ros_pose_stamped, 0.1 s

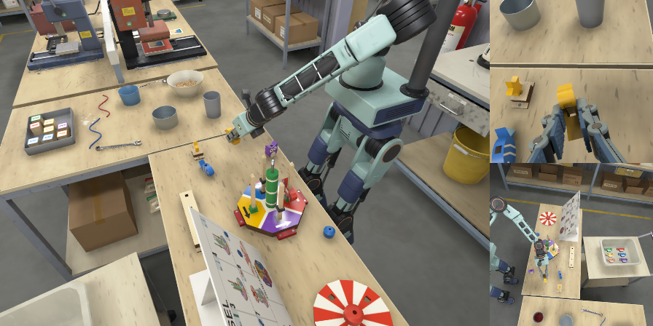R 502 -33 89, 20 -62 -76, -95 -31 0, 18. Base. Camera 756 771 743, -25 -69 -68, -93 37 -3
pose: {position: {x: 0.5016, y: -0.0333, z: 0.0888}, orientation: {x: 0.760, y: -0.550, z: 0.281, w: 0.204}}
gripper: {position: 0.0180}
base: {forward: 0.0000, left: 0.0000, turn_left: 0.000}

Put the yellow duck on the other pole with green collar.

pose: {position: {x: 0.5046, y: -0.0173, z: 0.0982}, orientation: {x: 0.803, y: -0.485, z: 0.297, w: 0.179}}
gripper: {position: 0.0073}
base: {forward: -0.0002, left: 0.0002, turn_left: 0.000}
